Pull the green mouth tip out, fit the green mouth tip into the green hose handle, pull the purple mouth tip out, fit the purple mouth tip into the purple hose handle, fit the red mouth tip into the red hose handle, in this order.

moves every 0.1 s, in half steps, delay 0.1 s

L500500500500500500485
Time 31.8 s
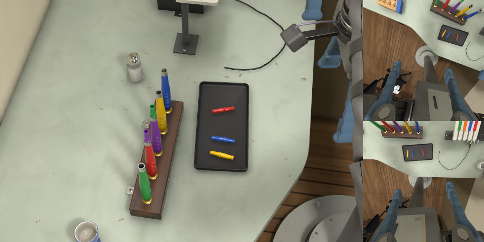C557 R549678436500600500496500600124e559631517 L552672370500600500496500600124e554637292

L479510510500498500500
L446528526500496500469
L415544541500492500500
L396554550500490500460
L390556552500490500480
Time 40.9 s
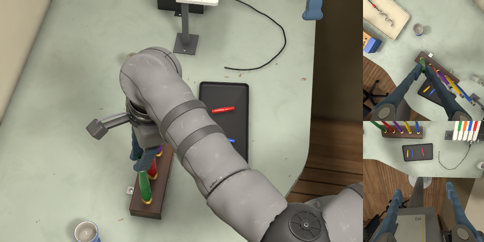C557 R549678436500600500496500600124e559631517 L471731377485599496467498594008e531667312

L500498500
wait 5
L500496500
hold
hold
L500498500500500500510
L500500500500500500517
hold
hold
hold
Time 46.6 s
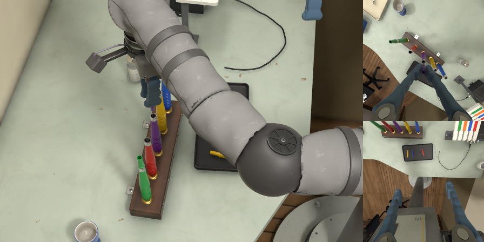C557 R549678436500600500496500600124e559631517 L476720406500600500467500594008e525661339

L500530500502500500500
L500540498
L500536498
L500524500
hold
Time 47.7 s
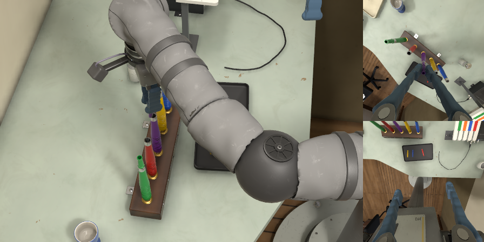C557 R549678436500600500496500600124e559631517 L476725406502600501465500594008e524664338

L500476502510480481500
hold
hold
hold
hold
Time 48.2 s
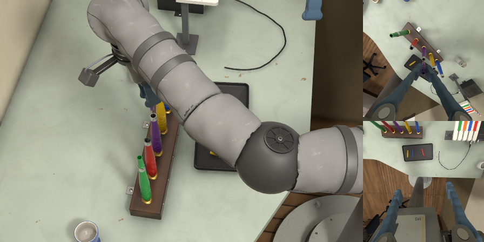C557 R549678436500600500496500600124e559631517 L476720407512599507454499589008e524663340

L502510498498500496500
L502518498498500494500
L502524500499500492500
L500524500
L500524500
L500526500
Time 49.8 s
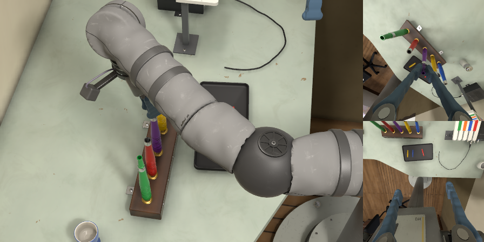C557 R549678436500600500496500600124e559631517 L477730407516598506455502589008e524668342

hold
hold
L502504500
L500500500
L500498500
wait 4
R525500534 L500500500500500500510
R553500566 L500500500500500500517
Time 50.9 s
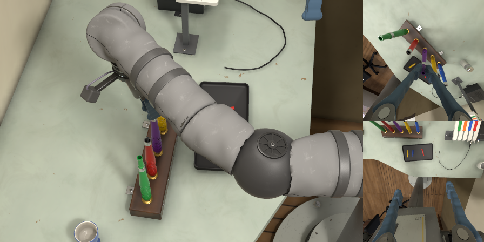C557 R549678436500600500496500600124e559631517 L477731407516598506455502589008e524669342

R575500596
R580500603 L502494500
R577500598 L500464500
R573500590 L504434504e504466504
R551500562 L524432522500504504500
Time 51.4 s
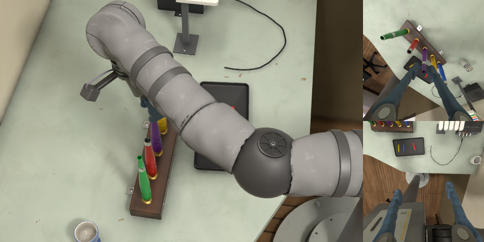C557 R563678455499600499496501600124e573635533 L477728407516598507454502589025e524668342

L547460544500508506500
L569506564498514506500
L580540576497516508500
R500500502 L586560583497516508500
L588568583497516508500
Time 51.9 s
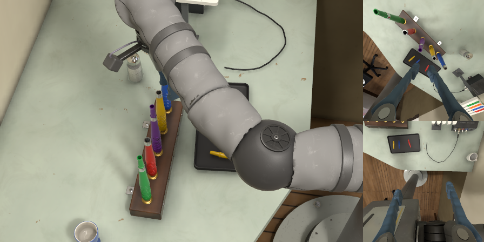C557 R568678461500600500496500600124e580638540 L488725417512599504461501592025e524665343

L584574579499516508500e495552538
L580584576499516508500e497558542
L571596568499516508500e499566540
L562606559499516508500e503566542
L549618546499518508500e505572537
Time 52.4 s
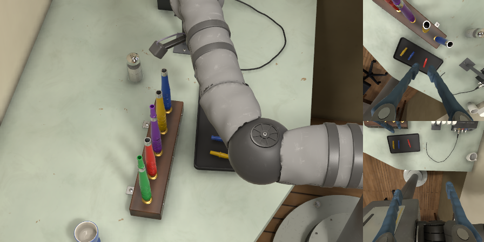C557 R568678461500600500496500600124e580638540 L505742433506600502472500596025e523676351

L536624533499518508500e508574531
L522622522499516508500
L513610513499514508500
L506574506
hold
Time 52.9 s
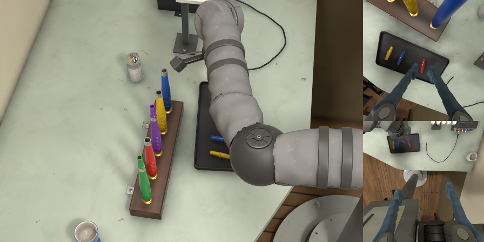C557 R568678461500600500496500600124e580638540 L511767439501600500484500599025e524690357

hold
hold
hold
L500518498500500500494
L500536498
L500544498
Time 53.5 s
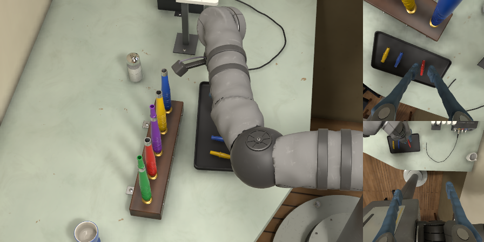C557 R568678461500600500496500600124e580638540 L511770439500600500485500599025e525693357

L500540500
L500534500
L500530500
L500522500
hold
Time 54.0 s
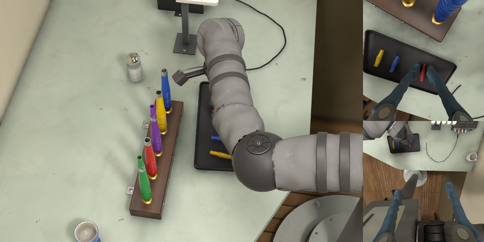C557 R568678461500600500496500600124e580638540 L511778439500600500484500599019e526698358

hold
L500504500500500500490
L500504500500500500490
L500504500500500500490
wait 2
L500504500500500500495
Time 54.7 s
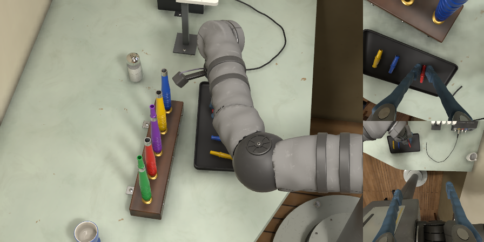C557 R568678461500600500496500600124e580638540 L511779439500600500484500599011e526698358

L500504500500500500495
L500504500500500500495
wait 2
L500482500
L500460500e494482496
L500434502
L500428500
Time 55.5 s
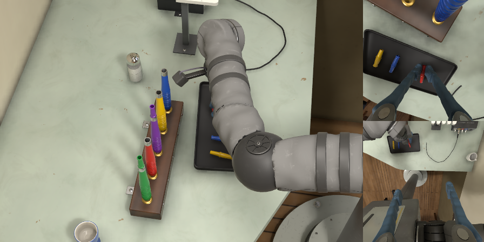C557 R568678461500600500496500600124e580638540 L511777439500600500484500599010e526697358

L498444500
hold
L500490500
hold
hold
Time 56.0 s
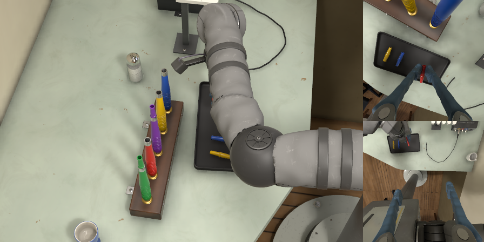C557 R568678461500600500496500600124e580638540 L511767439500600500484500599010e525691357

L498480500499512510500
L496458498498524522500
L492440495498534530500
L492436495498536532500
L489436493500536532500e496446480
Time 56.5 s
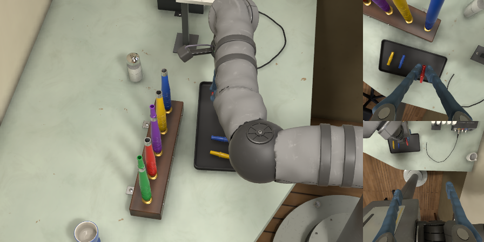C557 R568678461500600500496500600124e580638540 L510760439488599500498499600010e524686356

L489436491501534532500
L487436489503534532500
L483438487505536533500
L481440482507536533500
L478442478510536531500
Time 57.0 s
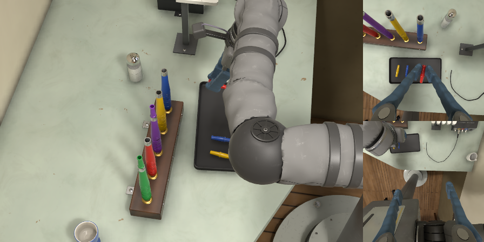C557 R568678461500600500496500600124e580638540 L507747437466594508524500597010e523675350

L476444474512536531500
L474448472512536529500
L472452468514534529500
L471458464516534529500e520510393
L467462461518536529500e527524382
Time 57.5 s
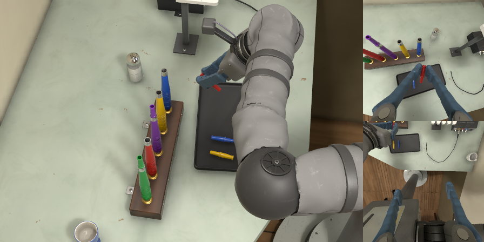C557 R568678461500600500496500600124e580638540 L502736431451583527548500588010e524669333

L465466459518536527500
L465468457520536526500
L465470457522536526500
L465472457524536524500
L465472457524536524500
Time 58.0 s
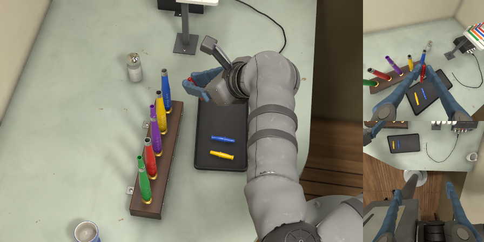C557 R568678461500600500496500600124e580638540 L495729423446567551569500572010e532674309

L465472457526536522500
L467472455527536520500
L469472455529536518500
L471470458529536518500e546460447
L473472464529534516500e524412476
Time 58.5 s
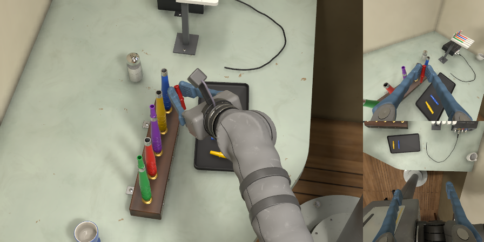C557 R568678461500600500496500600124e580638540 L488724414454548575585500552010e545680288

L471470466527528514500e503372508
L469470463525524512500e492374527
L467470459527526510500e490410531
L471472458527532510500e488468521
L474476454529538508500e485520511
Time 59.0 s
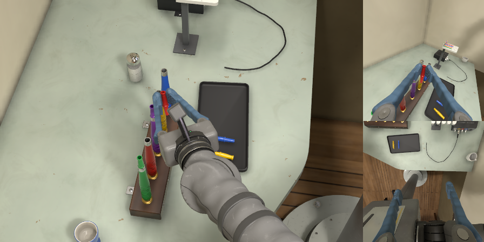C557 R568678461500600500496500600124e580638540 L482717406467527591594500534010e547660288

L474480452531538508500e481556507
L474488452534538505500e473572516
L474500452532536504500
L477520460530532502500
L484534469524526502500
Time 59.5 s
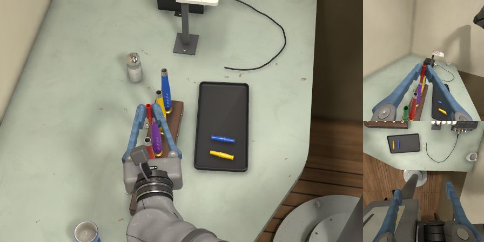C557 R568678461500600500496500600124e580638540 L475714396492505600600500508010e543668291

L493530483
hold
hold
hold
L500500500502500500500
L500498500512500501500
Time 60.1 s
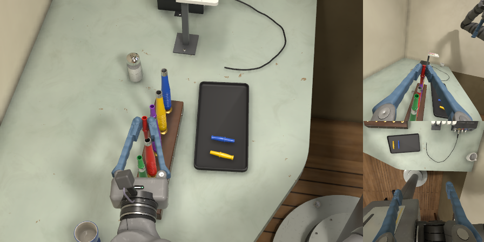C557 R568678461500600500496500600124e580638540 L474719393501497600600500499010e539679297

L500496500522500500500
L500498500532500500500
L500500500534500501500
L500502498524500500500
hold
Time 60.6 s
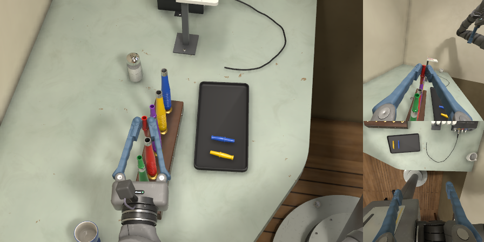C557 R568678461500600500496500600124e580638540 L474718393502482598600500498010e538687299

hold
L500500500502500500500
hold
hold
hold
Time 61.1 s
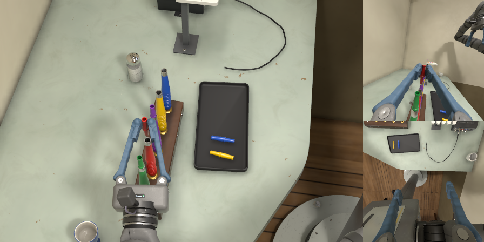C557 R568678461500600500496500600124e580638540 L474718393502476597600500498010e538691300

L500516500
L500530500498500500500
L500540500
L500536500
L500524500
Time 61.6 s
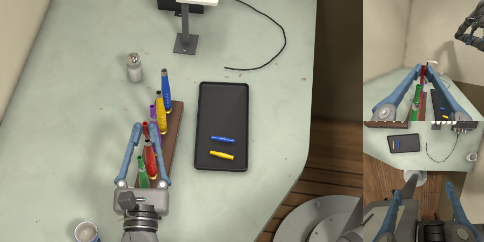C557 R568678461500600500496500600124e580638540 L474723393502477597600500498010e538693301

hold
hold
hold
hold
L500510500
L500522500
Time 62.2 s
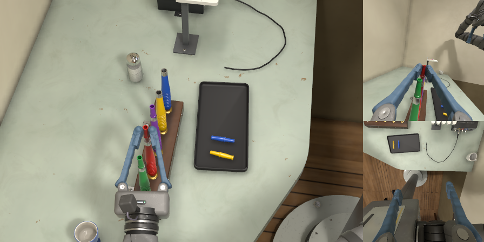C557 R568678461500600500496500600124e580638540 L474725393502477597600500498010e538695302

L500534500
L500538500
L500530500
hold
hold
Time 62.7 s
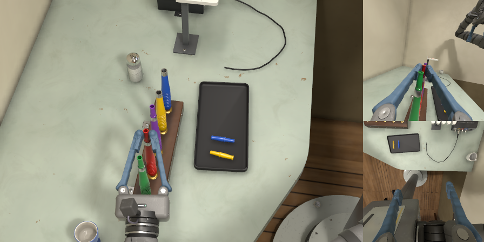C557 R568678461500600500496500600124e580638540 L474729393502476597600500498010e537698304

hold
hold
L500506498
L500500498
L500498498
hold
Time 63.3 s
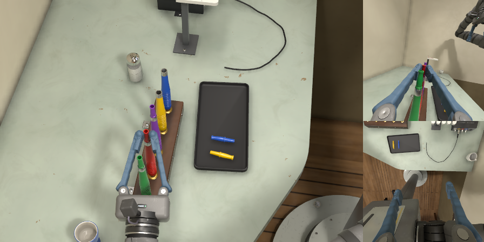C557 R568678461500600500496500600124e580638540 L474729393502477597600500498010e537698304

hold
hold
L500500498500500500510
L500500498500500500515
hold
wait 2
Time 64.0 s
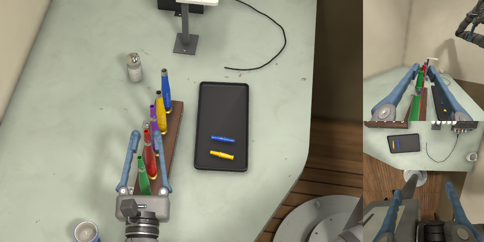C557 R568678461500600500496500600124e580638540 L474729392502477597600500498025e537698303

L500494500
L500458500
L500418496500500500525e506442468
L502390474e516426453
L504390448e524428446
L504406424e532442444
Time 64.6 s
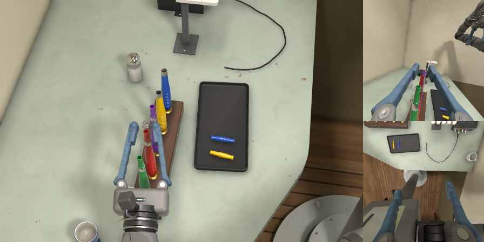C557 R568678461500600500496500600124e580638540 L474719392501477597600500499025e538691299

L504424418e532456450
L503452440
L501476466
hold
hold
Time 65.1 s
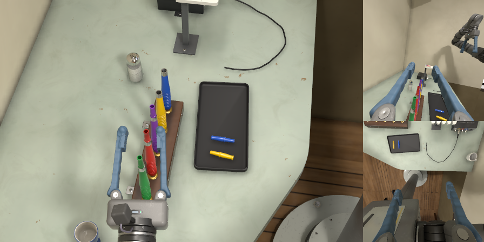C557 R568678461500600500496500600124e580638540 L475704378501477597600500499050e544681290

L500500500
hold
hold
hold
hold
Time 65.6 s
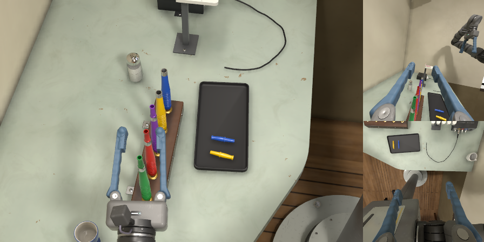C557 R568678461500600500496500600124e580638540 L475704378502477597600500498050e544682290

hold
hold
hold
hold
hold
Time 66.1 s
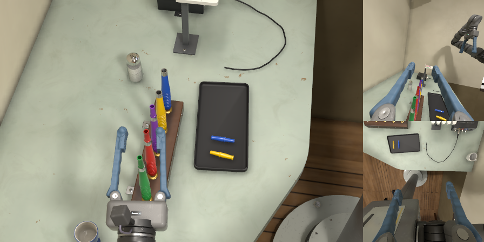C557 R568678461500600500496500600124e580638540 L475704378502477597600500498050e544682290

done
